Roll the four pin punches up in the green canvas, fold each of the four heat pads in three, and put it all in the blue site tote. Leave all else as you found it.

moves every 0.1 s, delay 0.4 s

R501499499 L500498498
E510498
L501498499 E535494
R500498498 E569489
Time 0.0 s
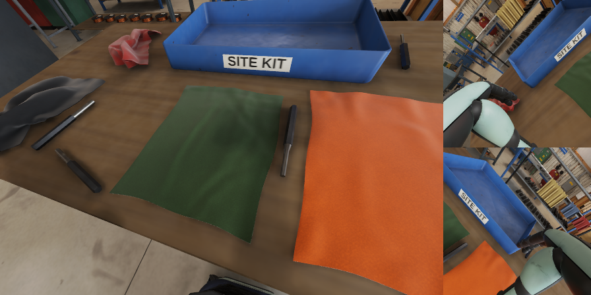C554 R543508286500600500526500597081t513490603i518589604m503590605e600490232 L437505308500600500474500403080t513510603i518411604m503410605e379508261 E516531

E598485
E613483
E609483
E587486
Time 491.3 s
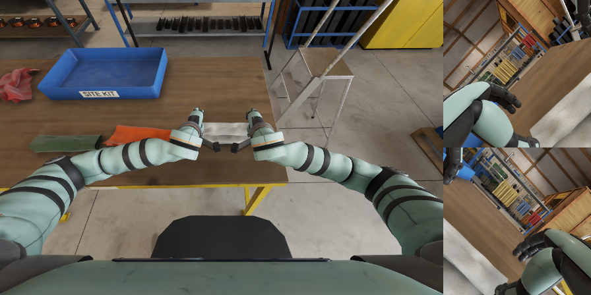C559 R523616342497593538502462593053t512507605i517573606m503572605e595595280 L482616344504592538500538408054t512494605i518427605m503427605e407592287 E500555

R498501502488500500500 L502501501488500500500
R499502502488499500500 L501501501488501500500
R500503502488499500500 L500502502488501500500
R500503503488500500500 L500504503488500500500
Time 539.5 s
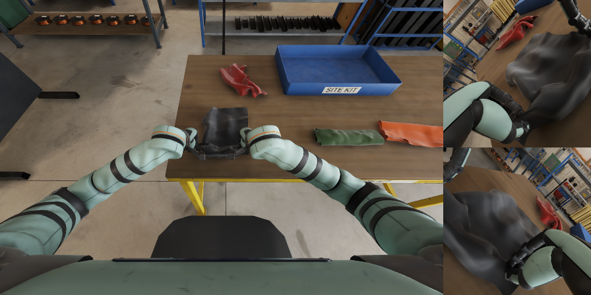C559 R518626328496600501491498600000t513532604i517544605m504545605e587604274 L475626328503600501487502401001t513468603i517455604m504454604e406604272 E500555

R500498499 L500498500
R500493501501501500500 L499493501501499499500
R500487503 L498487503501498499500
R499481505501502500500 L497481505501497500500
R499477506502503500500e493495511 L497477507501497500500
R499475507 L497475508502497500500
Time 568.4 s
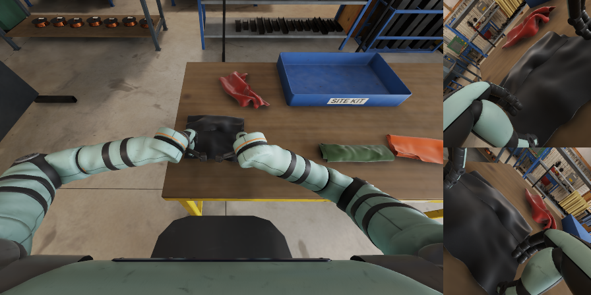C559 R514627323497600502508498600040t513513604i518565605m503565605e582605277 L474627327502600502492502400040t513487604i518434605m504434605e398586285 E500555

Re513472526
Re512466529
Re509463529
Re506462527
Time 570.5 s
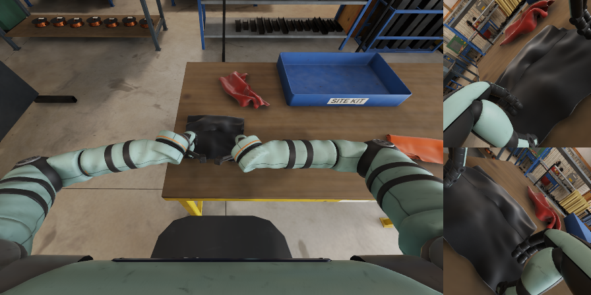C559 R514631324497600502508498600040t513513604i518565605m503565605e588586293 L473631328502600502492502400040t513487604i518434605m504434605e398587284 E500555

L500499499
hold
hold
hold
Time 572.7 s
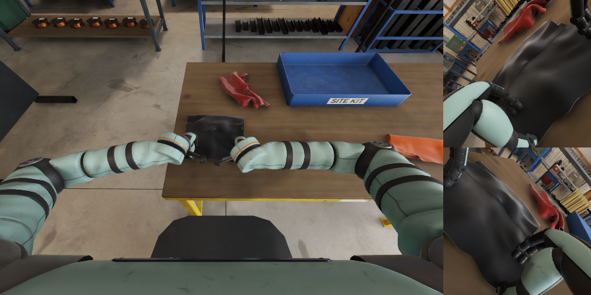C559 R514634324498600502508499600039t513514604i518565605m503566605e588587293 L473634328502600501492501400039t512487605i518434605m503434605e398588284 E500555

Rt500512500i500490500m500489500 Lt501497499i500505500m500504500
Rt500506499i500495500m500494499 Lt501492498i500505499m500502499
R500502500t500505500i500496500m500496500 L500502500t502486496i499507497m500503498
Ri500499500 Lt502483496i499509497m500505498
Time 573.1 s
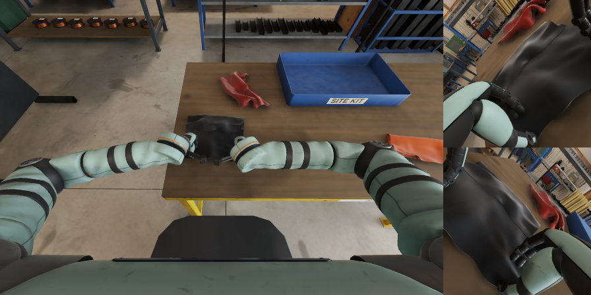C559 R514634325498600501508499600026t512518605i518557605m503557606e587587293 L473634328502600501491501400026t512482605i518444606m503443605e398588284 E500555

Rt501506498i500496499m500498499
Rt502513496i500493497m500495498 Lt501494498
Rt502515495i499491497m500494498 L500501499t500497499m500502500
R501500499 L500501499i500502499
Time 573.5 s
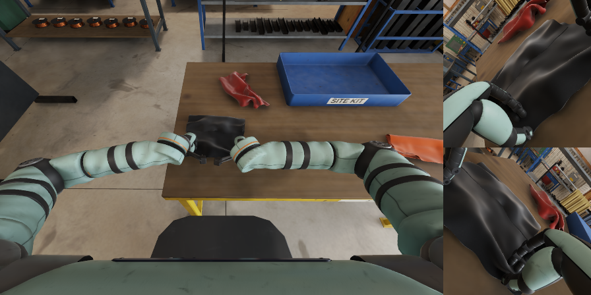C559 R514634325498600502508499600012t512525605i518550605m503549605e587587293 L473634328502600501491501400010t513473603i517452604m504448604e398588284 E500555

R501501498 L500502499
Lt500497500i500503500m500501501
Lm500501501
Rt501510497i500493498 Lt500496499m500502500
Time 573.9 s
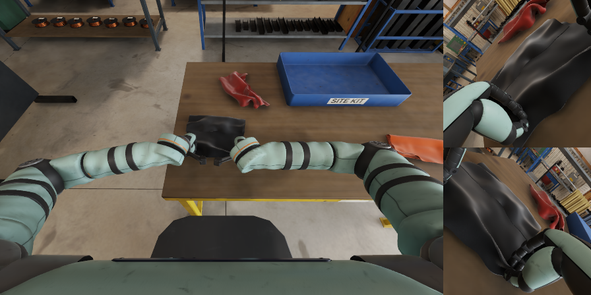C559 R514634324498600502508498600002t513531603i518546604m503547605e587587292 L473634328502600502492502400000t514465601i517456603m504452603e398589283 E500555

R501502500 Lt500495499i500504499m500503500
Rt501509497 L500503499
R501502500i500494498
R501502501t501506498i500496498 L501503500t500494498i500505498m500502500
Rt500505499i500497499m500498499 L501503501
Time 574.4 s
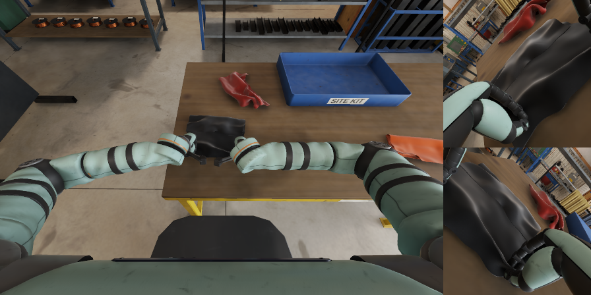C559 R514634324498600502508498600002t513532603i517546605m503546605e587587292 L473634329502600502491502400000t514465602i517457603m504452603e398589283 E500555

R501502501t500503499i500498499 L500502501
R501502502m500499500 L500502501t501495498i500504499
Ri500499500 L500502502t501496499
R501502501t500503500 L500503502i500503499
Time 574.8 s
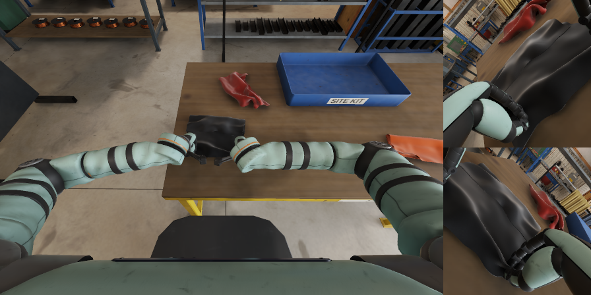C559 R514634325498600502508498600002t513531604i518545605m503546605e587587293 L473634329502600502492502400000t513465602i517457604m504455603e398589284 E500555

R501502501t500505499i500498499 Lt500497499
R501502502 L500502502t500498500i500501500m500500501
Rt500503499i500498499 Lt500499500m500499501
R501502502t500502500 L500502502t500500501i499500500
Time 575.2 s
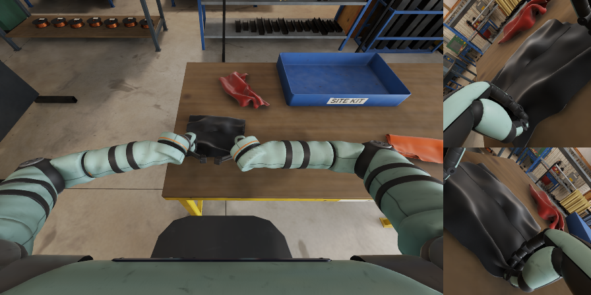C559 R514634326498600502508498600002t513531604i518545605m503545605e587587293 L473634329502600502492502400000t513465602i518458604m504456603e399589284 E500555

Rt500501500i499499500
R500502502t500501500 L500503501t500501501i500499501
L500503501
Rt501500500 L500502501t500502501m500499501
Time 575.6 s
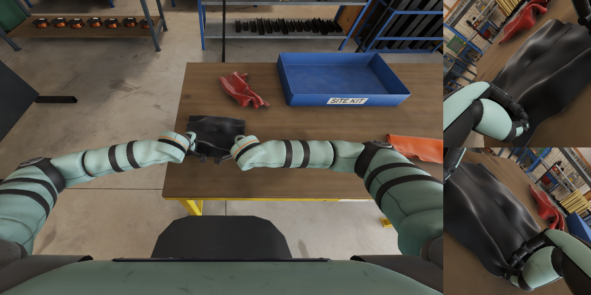C559 R514634326498600502508498600002t513531604i518546605m503545605e587586293 L473634330502600502492502400000t513466603i518457604m504456604e399588284 E500555

R501502500
hold
Ri501500500
hold
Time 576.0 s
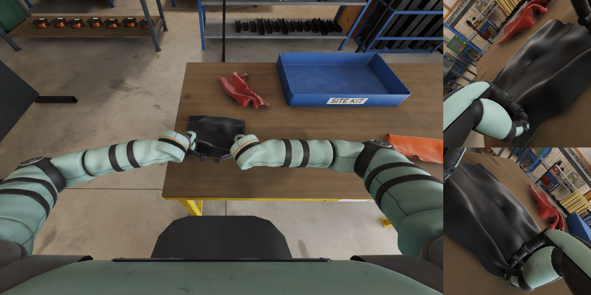C559 R514634327498600502508498600002t512531604i517546605m503545605e587586294 L473634331502600502492502400000t513467604i517457605m504455604e399588285 E500555

Rt500502500i500499500 Lt500499500i500501500m500501500
Rt501506499i500496499m500499500 Lt500495498i500504498m500502499
Rt501510497i499494498m500497499 Lt501490497i499507498m500503499
Rt501511496i499493497 Lt501490496i499507497m500503499
Rt501512496i499493497m501496498
Lt501492497
hold
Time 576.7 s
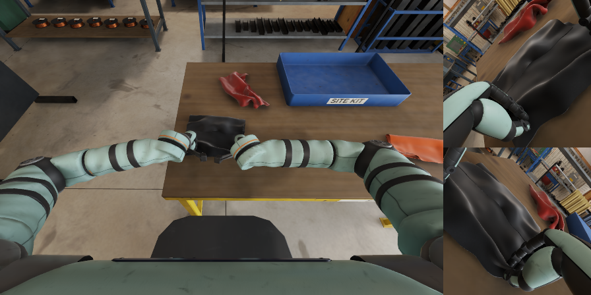C559 R514634327498600502508498600002t513531604i518545605m503545605e587586293 L473634331502600502492502400000t513467604i518457605m504456605e399588285 E500555

hold
hold
hold
R501501501499500500500 L500501500499500500500
R501499501 L500499501498500500500
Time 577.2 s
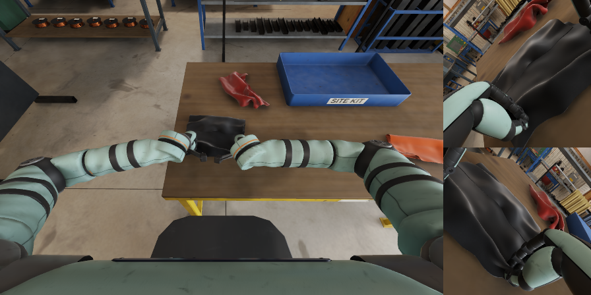C559 R514634326498600502508498600001t513531604i517545605m504545605e587586293 L473634330502600502492502400000t512464603i517459604m503458604e399588284 E500555

R501496502498501501500 L499497502498500500500
R501494502497501501500t501511496 L499494502497500500500
R501493501497500501500 L500492501497500500500
R501492501 L500492501497500500500
R501493501498500500500 L500493501
hold
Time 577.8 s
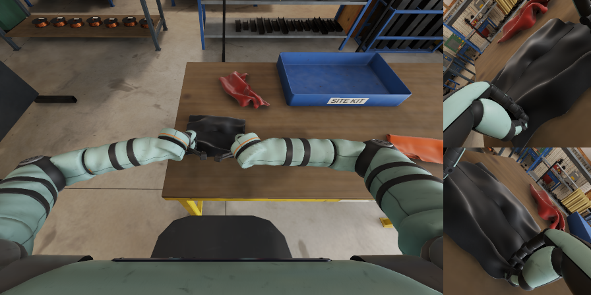C559 R514633327497600500509501600001t513532604i517545605m504545605e588585293 L473634331502600500492500400000t511464603i517458605m503458604e399588284 E500555

hold
L500498498501500500500
L501497498502500500500t502497499i500502499m500498500
L501497497502500500500t501510501i501489501m500491501
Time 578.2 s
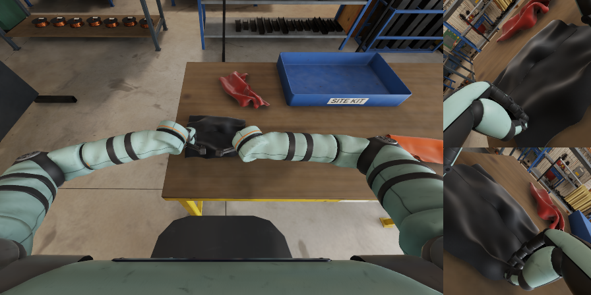C559 R515631327497600496509505600001t513532604i517545605m504545605e588584294 L473631331502600495492496400000t511464603i517458605m503458604e399586286 E500555

R500498499 L501497496503500500500t501522502i501478501m500482502
L501497496503500500500t501524502i501481501m500479501
L502497497503500500500t500517501i500484500
L502497497503500500500t500508500m500491500
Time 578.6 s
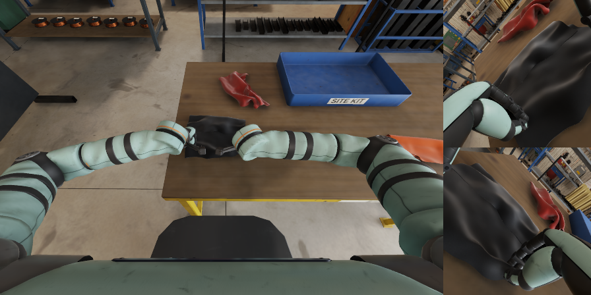C559 R515631327497600495509505599001t513532604i517545605m504545605e588584294 L473631331502600497492497400000t511464603i517458605m503457604e399586286 E500555

L501498497503500500500m500496500
L501498497502500500500
L501498496502500500500
L502499496502500500500
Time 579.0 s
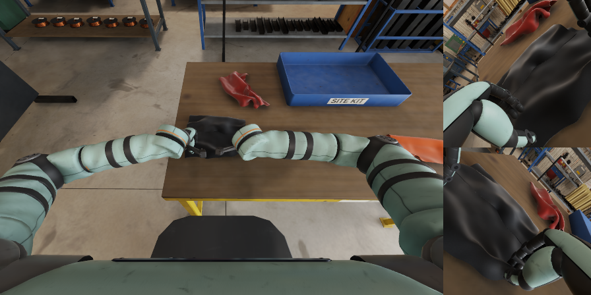C559 R515631327497600495509505599001t513532604i517545605m504545605e588583294 L474630330502600501492501400034t512485605i518438606m503437605e399587285 E500555

L502500497
L501500497501500500500
hold
L501499498501500500500
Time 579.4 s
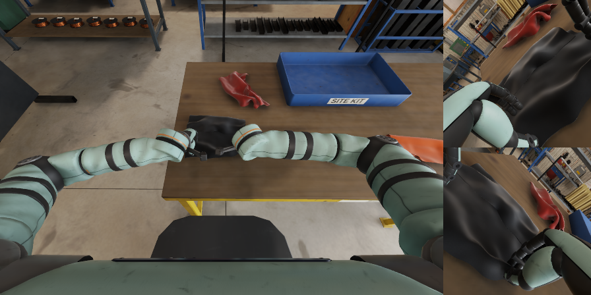C559 R515631327497600495509505599001t513532604i517545605m504545605e588583294 L474629329502600505492505400041t512488605i518434605m503433605e398588284 E500555

L501499498
hold
hold
L500500499
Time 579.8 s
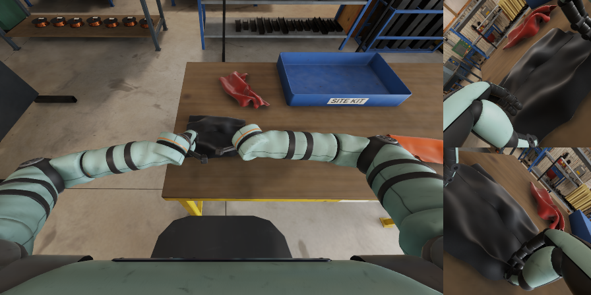C559 R515631327497600495509505599001t513532604i517545605m504545605e588583294 L474630329502600506492506401041t512488605i518434605m503433605e399589283 E500555

L500502499
L501503499
L501503499
L500503499
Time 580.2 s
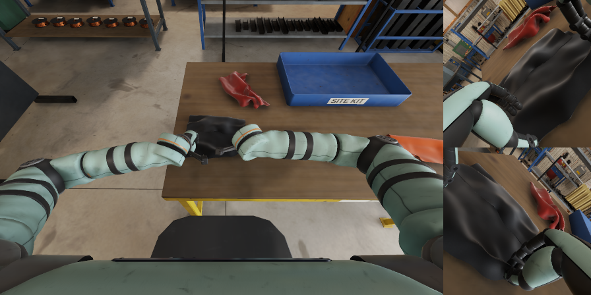C559 R515631327497600495509505599001t513532604i517545605m504545605e588583294 L475630328502600507492507401041t512488605i518434605m503433605e399589283 E500555

L500503499
L500502499
hold
L500499499
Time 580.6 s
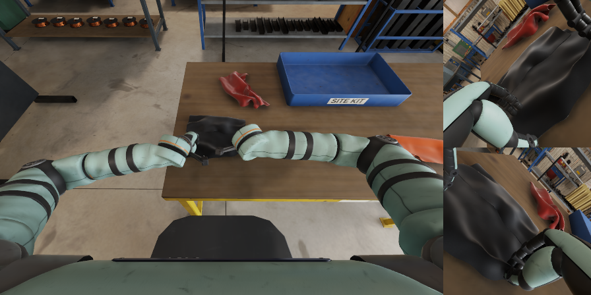C559 R515631327497600495509505599001t513532604i517545605m504545605e588583294 L475632328502600507492507401041t512488605i518434605m503433605e399590283 E500555

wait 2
L500500499
L500501499
L500501499
L500502499
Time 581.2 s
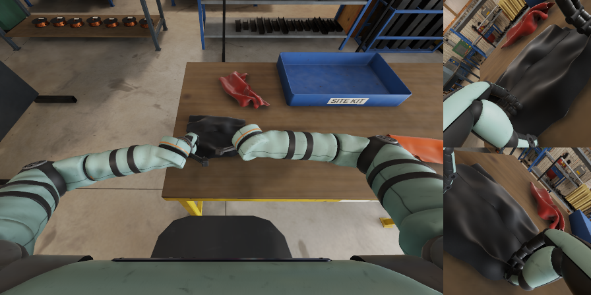C559 R515631327497600495509505599001t513532604i517545605m504545605e588583294 L475633328502600507492507401041t512488605i518434605m503433605e399590282 E500555

hold
hold
L500502500
L500502500501500500500t501501500
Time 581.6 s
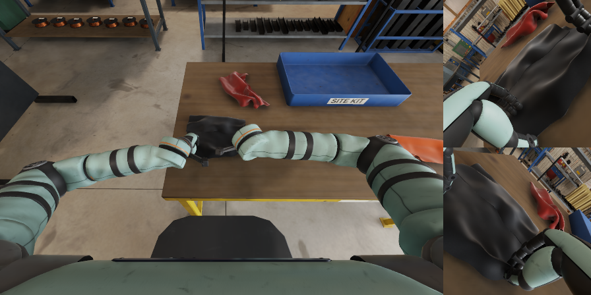C559 R515631328497600495509505599001t513532604i517545605m504545605e588583294 L475634328502600507492507401041t512488605i518434605m503433605e399590282 E500555

hold
hold
hold
hold
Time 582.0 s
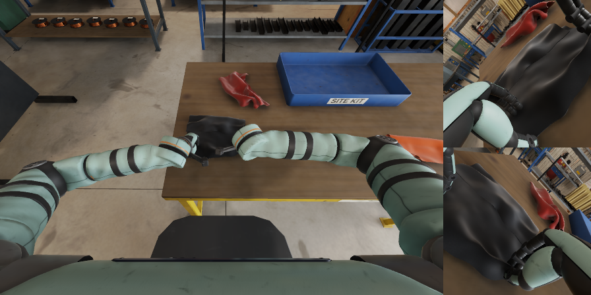C559 R515631328497600495509505599001t513532604i517545605m504545605e588584294 L475634329502600506492507401042t512488604i518434605m503433605e399590283 E500555

Lt500494500i500506500m500506500
Lt500489500i500511500m500512500
Lt500488500i500512500m500512500
Lt500488500i500506500m500506500
Lt500488500i500506500m500505500
Lt501496499i500504499m500503499
Lt501490498i500508498m500505499
Lt502485496i499511497m500507498
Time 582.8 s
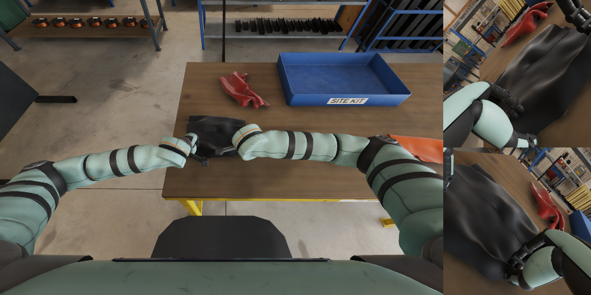C559 R515631328497600495509505599001t513532604i517545605m504545605e588584295 L475634329502600506492507401029t512485605i518443606m503443606e399590283 E500555

hold
L500498499500500500500
Lt500494498i500503499m500503499
Li500503500m500503500
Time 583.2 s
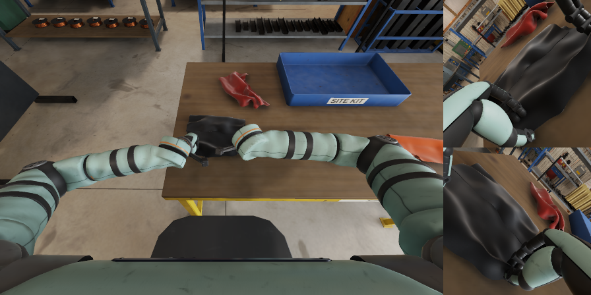C559 R515631328497600495509505599001t513532604i517545605m504545605e588584295 L475634329502600507492507401018t512480605i518449605m503448605e399590283 E500555

Lt500496499i500503499m500503500
Li500504499
Lt499506503i501492502m500493502
Lt499508503i501489502m500491502
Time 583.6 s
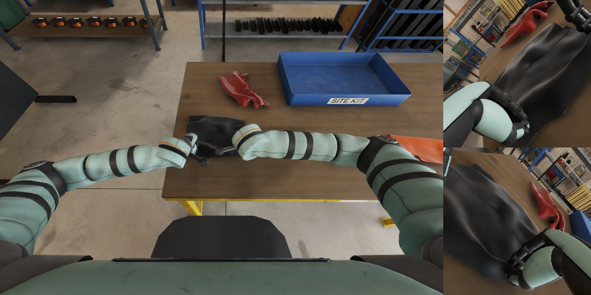C559 R515631327497600495509505599001t513532604i517545605m504545605e588583294 L475634328502600506492506401000t514467602i517457603m503453604e399590282 E500555

L500498499t499513502i500485501m500487501
L500496499t500517501i500483501m500487500
L501495499t500520500i500485500m500486500
L501495500t500513500
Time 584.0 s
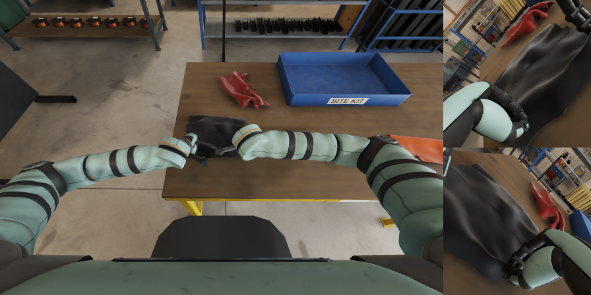C559 R515631328497600495509505599001t513532604i517545605m504545605e588583294 L475634328502600506492507401000t513467602i517457604m503455604e399590282 E500555

L500495500t500505500
L500495499
L500495499
L500495499t500499500
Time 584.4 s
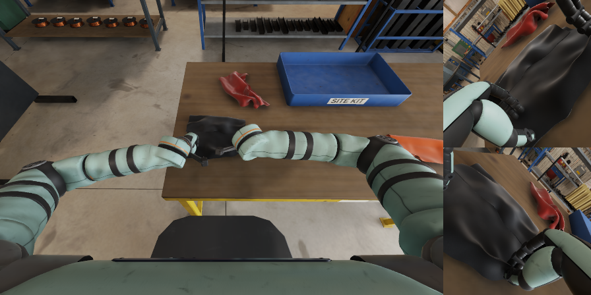C559 R515631327497600495509505599001t513532604i517545605m504545605e588583294 L475633328503600506492507401032t513484605i518438605m503439605e399590282 E500555

L500495499
L500495501
L500495502499500500500
L500495502
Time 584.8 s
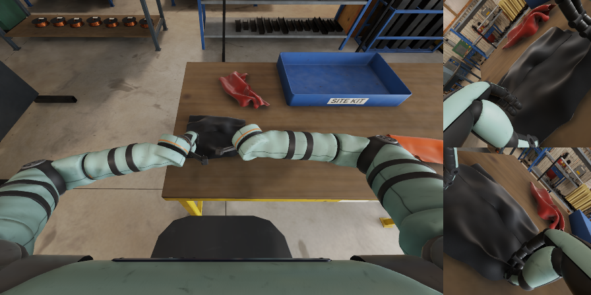C559 R515631327497600495509505599001t513532604i517545605m504545605e588583294 L475631328502600506492507401042t513489605i518433605m503434605e399590283 E500555

L500496503
L500497503
L500498502
L500499501
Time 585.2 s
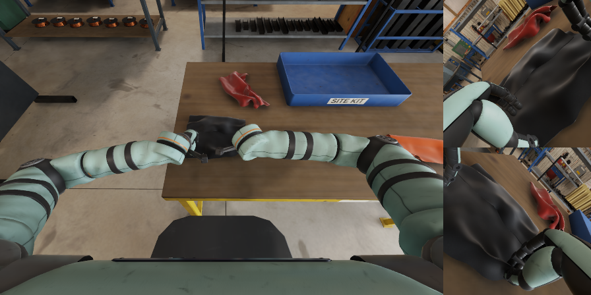C559 R515631327497600495509505599001t513532604i517545605m504545605e588583294 L475630329502600506492506401042t513488604i518433605m503434605e399589283 E500555

hold
L501500500
hold
hold
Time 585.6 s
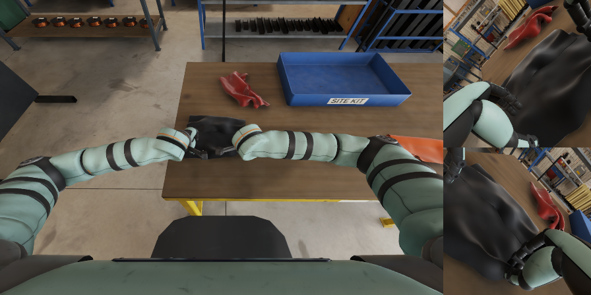C559 R515631327497600495509505599001t513532604i517545605m504545605e588583294 L474629331502600505492506401042t513488604i518433605m503434605e399588284 E500555

hold
L500500499
L500502499
L500503498
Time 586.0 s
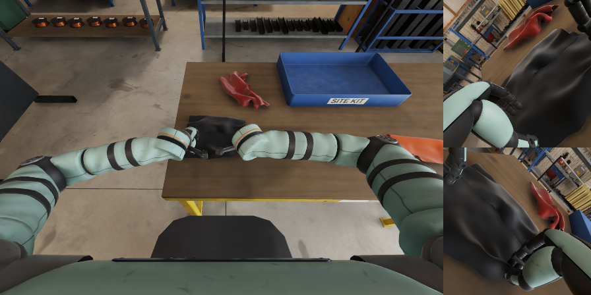C559 R515631327497600495509505599001t513532604i517545605m504545605e588583294 L475629331502600505492506401042t513488604i518433605m503434605e399588284 E500555

L500504498
L500504498499500501500
L500503499
L500502499500500500500
L500501499
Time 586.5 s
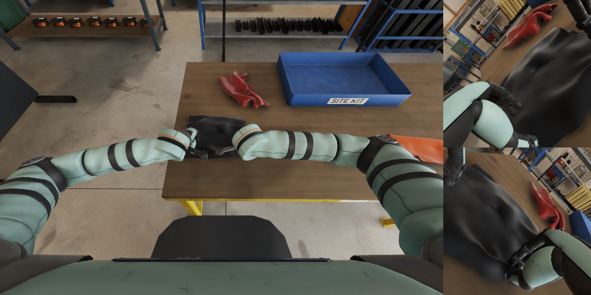C559 R515631327497600495509505599001t513532604i517545605m504545605e588583294 L475630331503600505492506401042t513488604i518433605m503434605e399589284 E500555

L500500499
hold
hold
hold
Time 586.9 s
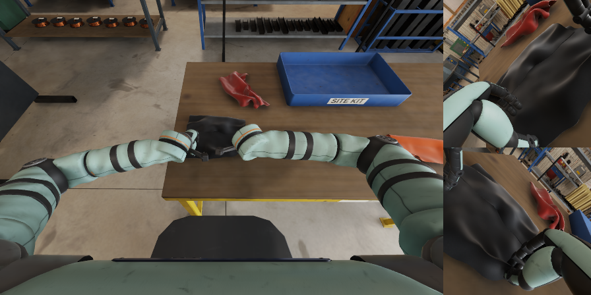C559 R515631327497600495509505599001t513532604i517545605m504545605e588583294 L474633331502600505492505400042t513488604i518433605m503434605e400589283 E500555

L500500499
L500501499
L500501499
L500502499
hold
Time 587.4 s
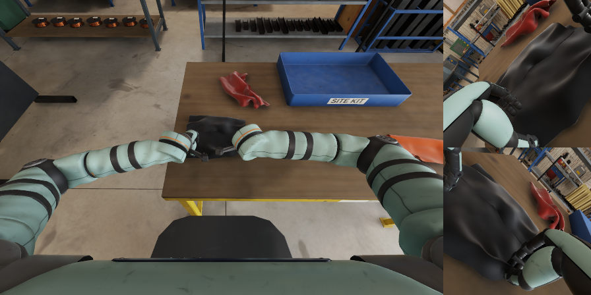C559 R515631327497600495509505599001t513532604i517545605m504545605e588583294 L474633331502600505492505400042t513488604i518433605m503434605e400590283 E500555

hold
hold
hold
hold
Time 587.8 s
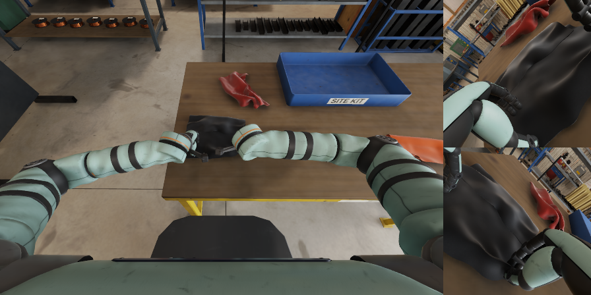C559 R515631328497600495509505599001t513532604i517545605m504545605e588584294 L474634331502600504492505400042t512488604i518433605m503434605e400590283 E500555

hold
Lt501499500
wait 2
Lt500494500i500505500m500506500
Lt500489500i500511500m500511500
Lt500488500i500512500m500512500
Lt500489500i500511500m500512500
Lt500489500i500510500m500506500
Lt501503500i500505500m500506500
Li500505500m500504500
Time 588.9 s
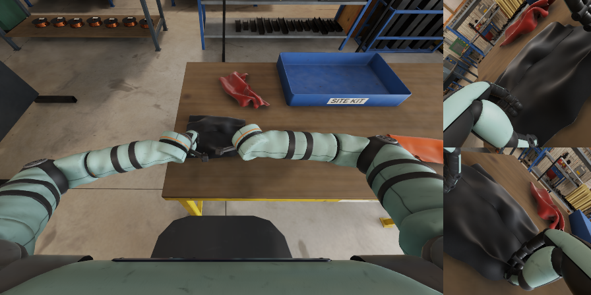C559 R515631328497600495509505599001t513532604i517545605m504545605e588584294 L474634331502600504491504400035t512486604i518437605m503438605e400590284 E500555

Lt501496499i500503499m500504499
Lt501490498i500506498m500504498
Lt501485497i499507497m500504498
hold
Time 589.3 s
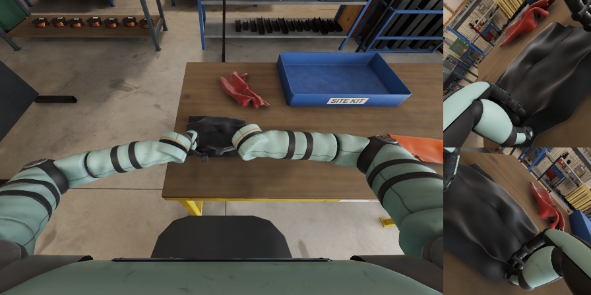C559 R515631328497600495509505599001t513532604i517545605m504545605e588584294 L474634331502600504491504400014t512476605i518450605m503449606e400590283 E500555

Lt501492498i499504499m500503499
L500500499t501493498i500504499
L500501499m500503499
L500502499i500505498m501504499
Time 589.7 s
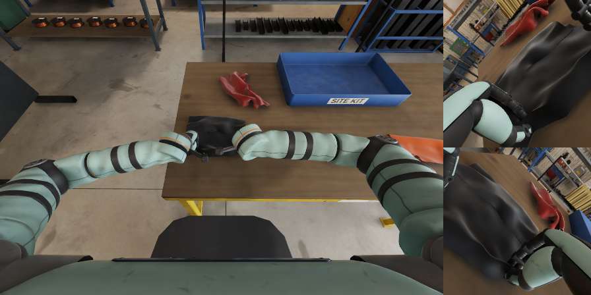C559 R515631328497600495509505599001t513532604i517545605m504545605e588583294 L474634331502600504492505400003t513470603i518455604m503454604e400590283 E500555

Lt501492497
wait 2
Lt501493498
hold
Lt501494498i500504499
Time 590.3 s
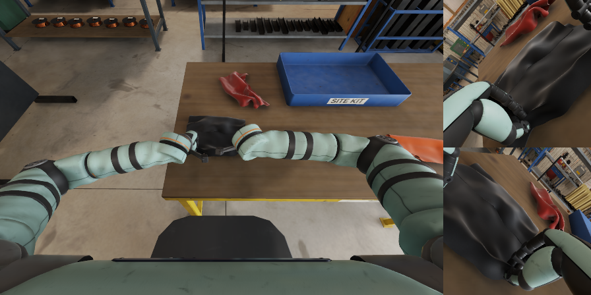C559 R515631328497600495509505599001t513532604i517545605m504545605e588583294 L474634331502600505492505400000t513468603i517456604m504455604e400590283 E500555

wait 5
L500500499
R500498499 L500498499499500500500
R500497499501500500500 L500496499
R500496499 L500493499498500500500
R501495499501499499500 L501491499
R501495499 L501491500498500500500
R500495499 L500491500497500500500
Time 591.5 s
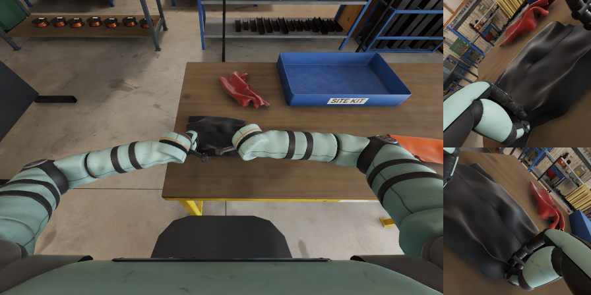C559 R515631328497600495509505599001t513532604i517545605m504545605e588583294 L474634331502600504491504400000t513468603i518456604m504456604e400590283 E500555

R500495500 L500492501
R500495501 L501493501498500501500
R500495501 L500494501498500501500
R501496500 L500495500498500500500
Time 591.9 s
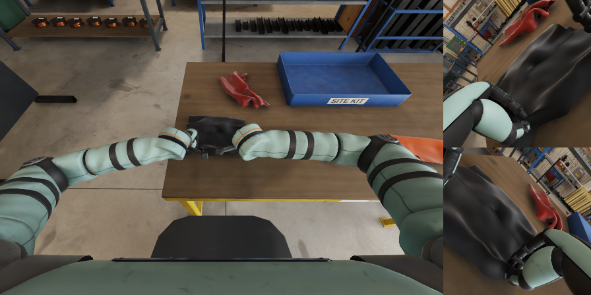C559 R515629328498600497508504600001t513532604i517545605m504545605e588583294 L474631331502600501491501400000t513468603i518456604m504456604e400589284 E500555

R501497499 L500496500
R500497499 L500497499
hold
hold
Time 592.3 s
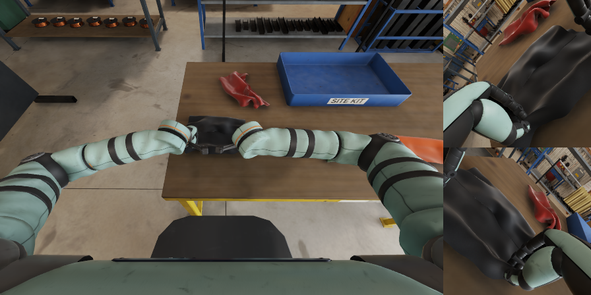C559 R515628328498600497508504600001t513532604i517545605m504545605e588582295 L474629331501600498491498400000t513468603i518456604m504456604e400587286 E500555

hold
hold
R500496501499500501500 L501495501499500500500
R500493504498500501500 L500491504498500500500
